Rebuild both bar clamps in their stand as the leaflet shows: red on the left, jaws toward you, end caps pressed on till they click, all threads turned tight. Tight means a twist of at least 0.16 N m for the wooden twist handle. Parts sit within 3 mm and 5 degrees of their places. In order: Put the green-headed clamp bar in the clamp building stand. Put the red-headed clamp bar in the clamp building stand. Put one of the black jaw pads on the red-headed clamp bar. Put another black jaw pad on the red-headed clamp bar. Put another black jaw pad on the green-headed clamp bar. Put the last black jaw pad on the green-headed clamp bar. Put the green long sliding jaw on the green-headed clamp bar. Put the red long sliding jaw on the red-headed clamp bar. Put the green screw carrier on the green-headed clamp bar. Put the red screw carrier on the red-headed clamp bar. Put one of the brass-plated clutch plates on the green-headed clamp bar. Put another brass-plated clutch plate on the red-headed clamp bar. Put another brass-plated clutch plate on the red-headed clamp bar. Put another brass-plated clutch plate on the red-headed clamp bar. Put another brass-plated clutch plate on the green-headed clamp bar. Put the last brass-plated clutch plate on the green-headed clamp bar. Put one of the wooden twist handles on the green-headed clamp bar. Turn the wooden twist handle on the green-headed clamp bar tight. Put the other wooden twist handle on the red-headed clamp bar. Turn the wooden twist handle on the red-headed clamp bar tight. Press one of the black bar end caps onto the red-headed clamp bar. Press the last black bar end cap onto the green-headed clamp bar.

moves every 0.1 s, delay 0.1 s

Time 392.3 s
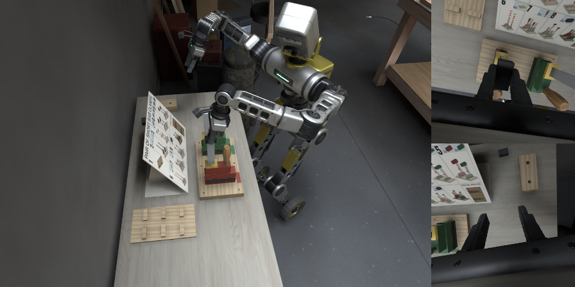C548 R467697553459591490475500597049e506671625 L494704440474597497490500599023e577667423

L500507500
L500509500
L500510499
L500509499
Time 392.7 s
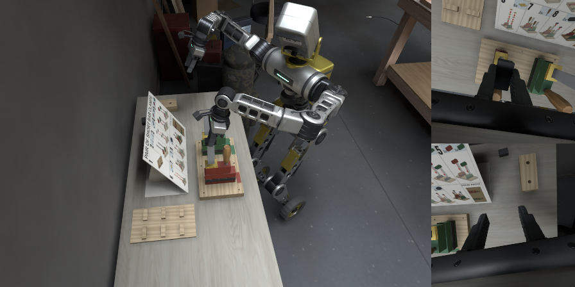C548 R467697553459591490475500597049e506671625 L495708440474597497490500599023e577668423

L500508500
L500507500
L499509499
L499511499
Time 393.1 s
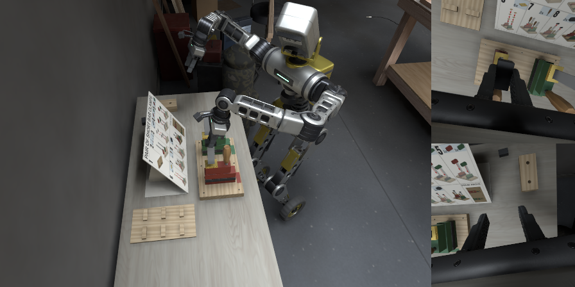C548 R467697554459591489475500597049e506671625 L495709440473596497490500599023e577669422

hold
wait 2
L499506499
L499501499
L499499499
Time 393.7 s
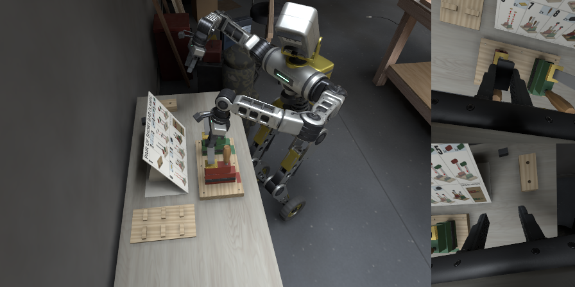C548 R467697554459591489475500597049e506671625 L495709440474596497490500599023e577669422

L499498499
L499497500
hold
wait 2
L500499499500500499512
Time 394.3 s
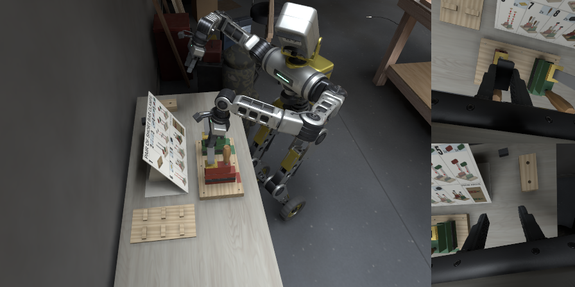C548 R467697553459591490475500597049e506671625 L495709440474597497490500599023e577669422

L500500499
L500501500
hold
hold
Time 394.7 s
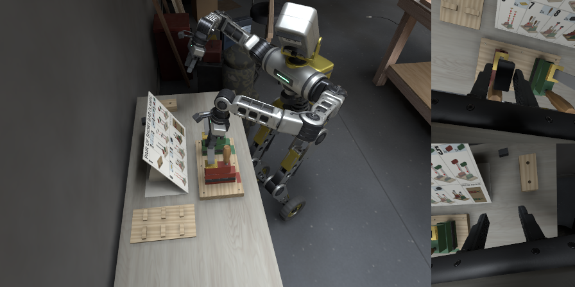C548 R467697553459591490475500597049e506671625 L494709440475597497490500599035e577669422

hold
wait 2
R505500507500500500515 L500491500
R507501514 L502482499
R493505519 L512479495500497501500
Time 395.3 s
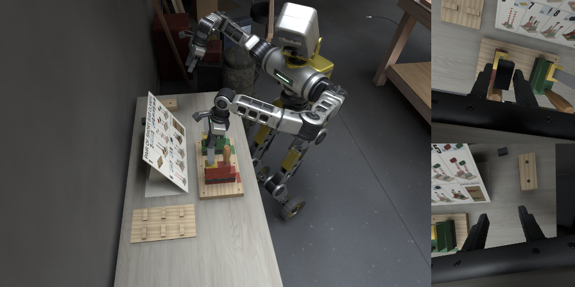C548 R468697555459591490475500597049e506672626 L495707440475597497490500599035e577668423

R475510518 L524481488499494502500
R461515510 L537487482499491502500
R455518501 L545492479500487502500
R453521495 L549496477500484503500
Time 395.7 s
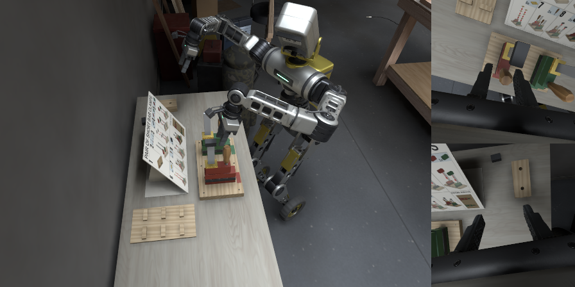C548 R456702561459591489475500597064e508678629 L507700434473596494479501598035e586665418

R454525492500501501500 L550497476499482503500
R455527491 L550498476499480503500
R457529490 L550498476498480503500
R459531488 L550497476498480503500
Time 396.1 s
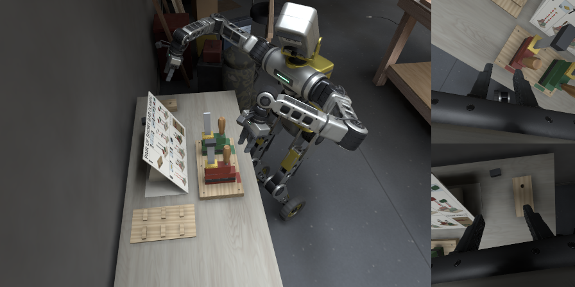C548 R437713558459591490476500597064e502673622 L528698424470594484453500588035e607667410

R462534487e481500474 L551498476498479503500e548506498
R464537487 L551498475498480503500
R465538487500501500500 L550498476498482502500
R467539486 L548499478498485501500
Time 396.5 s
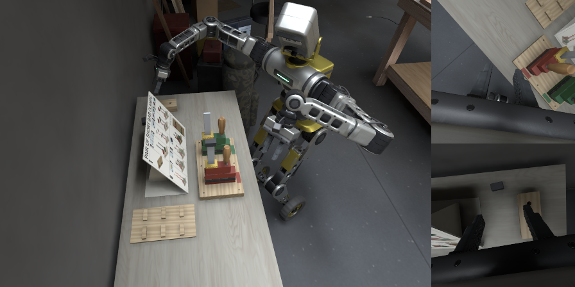C548 R420728554459591490476500597064e494672612 L550697413472592473430499571035e628670409

R470541486 L543499480498488501500
R473543486 L533499484498492500500
R475544486499500501500 L523499490499495500500
R477543486 L511500495
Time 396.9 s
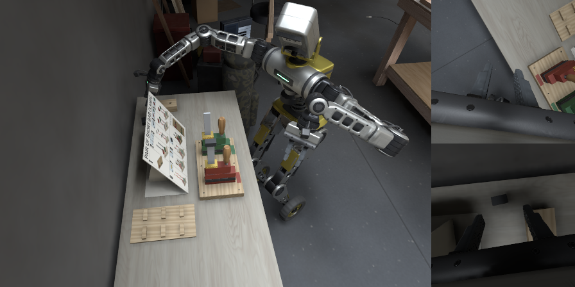C548 R408746548460591491477500597064e487677597 L567697406475591466419500559035e644676412

R481539488
R487530490
R492520493 L500500500
R496510495
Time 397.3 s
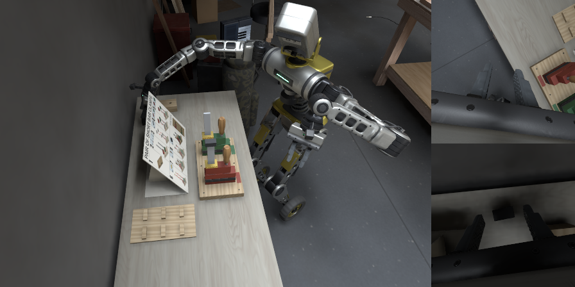C548 R401761544459591490477500597064e483687584 L568697405475591466419500558035e646677412

hold
hold
hold
R501508500
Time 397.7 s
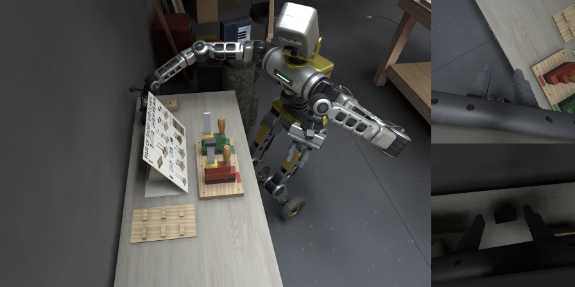C548 R400762543459591490477500597064e483690582 L568697405475591466419500558035e646677412

R501516500
R501523500500501500500
R501525499
R501521499
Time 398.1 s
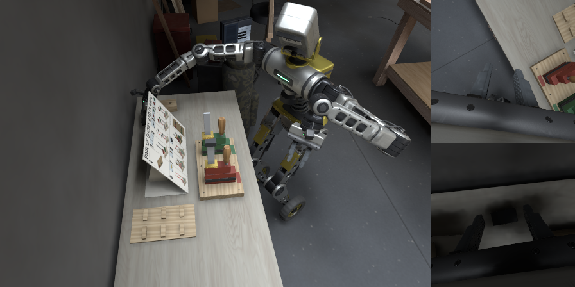C548 R400770544459591491478500598064e483693580 L568697405475591466419500558035e646677412

R500513500
R500506500
hold
hold
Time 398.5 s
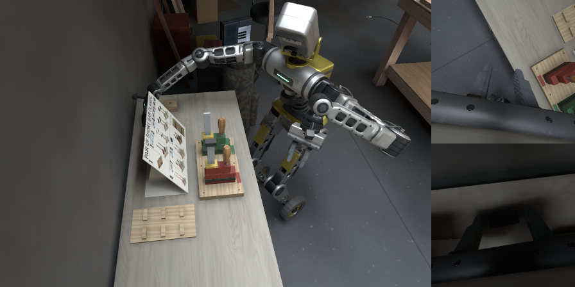C548 R400775543459591490478500598064e483697578 L568697405475591466419500558035e646677412

hold
R500500500500500500460
R500500500500500500460
R500500500500500500460
R500500500500500500490
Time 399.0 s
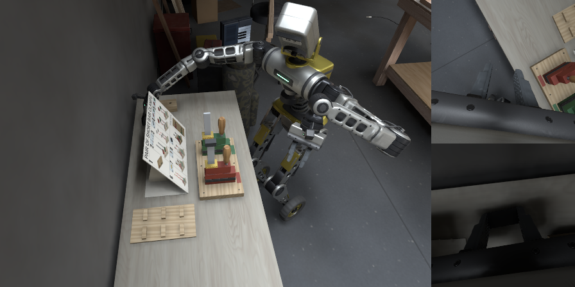C548 R400775543459591490478500598043e483697578 L568697405475591466419500558035e646677412

R501495501500499500490
R503487502500499500490
R509477505500497500500
R520470508500494500500e503468537
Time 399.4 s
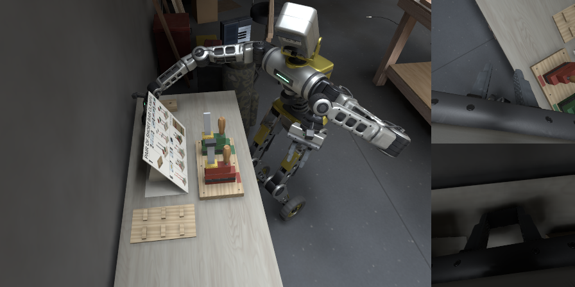C548 R401772544459591490477500597043e483695580 L568697405475591466419500558035e646677412

R530465508500491500500
R537463505500488499500
R540463501500485499500
R541463497500483499500
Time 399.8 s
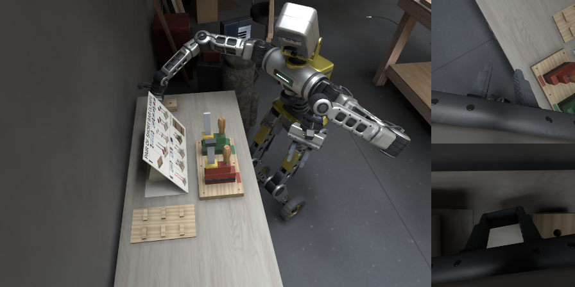C548 R413758546460590485465500594043e486682598 L568697405475591466419500558035e646677412

R542464492500482499500
R543466489500481500500
R544467486500480500500
R544468484500479499500
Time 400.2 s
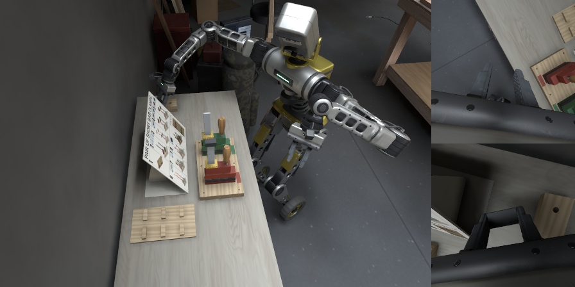C548 R431742543465590475442500581043e494678612 L568697405475591466419500558035e646677412

R544469481501478499500
R543470478501478499500
R543471476500478499500e502491501
R543472475500478499500e500489498
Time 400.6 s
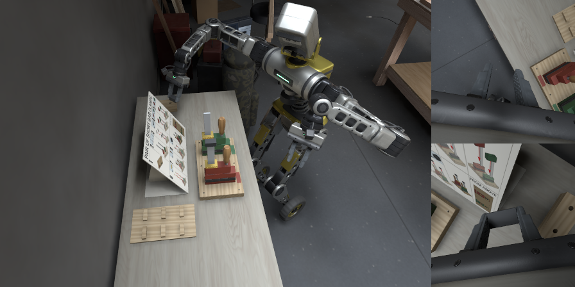C548 R450729535474591466420499559043e498677618 L568697405475591466419500558035e646677412

R542473473500478500500e497488493
R541474471500479499500e494486487
R540474468500480499500
R538475466500481500500
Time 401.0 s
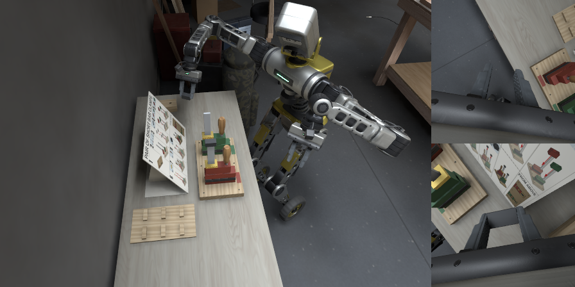C548 R468717524487591460405500531043e497672615 L568697405475591466419500558035e646677412

R535477463500482500500
R531478460500484499500
R523480457500486499500e491478461
R514484456499488500500
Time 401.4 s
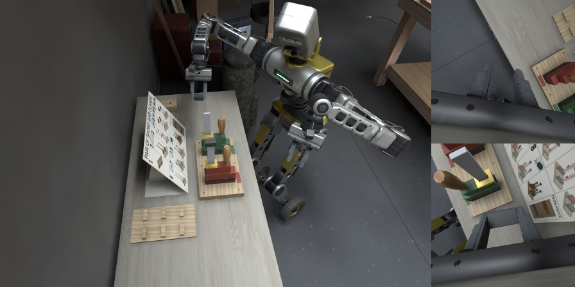C548 R483707508498591458400500505043e492664602 L568697405475591466419500558035e646677412

R505489462499491500500
R498495472499495500500
R495498484499498500500
R497500494
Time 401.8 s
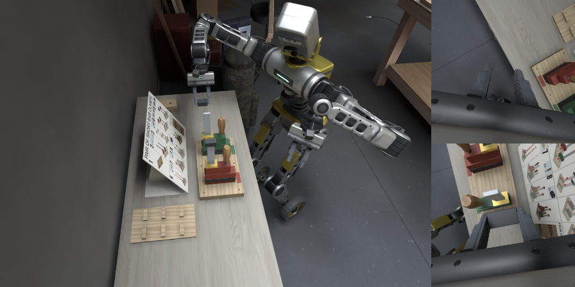C548 R486702492504591458400500491043e489658587 L568697405475591466419500558035e646677412

hold
hold
hold
R503500496
